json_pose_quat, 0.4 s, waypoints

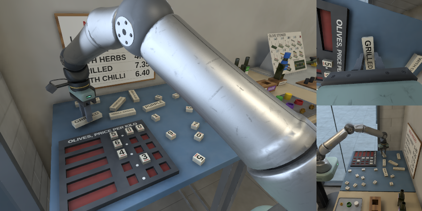R 662 240 39, 0 0 -100, 95 31 0, 29. Base. Camera 53 264 413, 76 -42 -50, -47 -88 2
{"arm": {"position": [0.662, 0.240, 0.039], "rotation": [0.001, 0.589, 0.808, 0.000], "gripper": 0.029}, "base": [0.000, 0.000, 0.000]}

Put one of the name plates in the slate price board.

{"arm": {"position": [0.590, 0.250, 0.061], "rotation": [0.001, 0.624, 0.781, 0.001], "gripper": 0.019}}
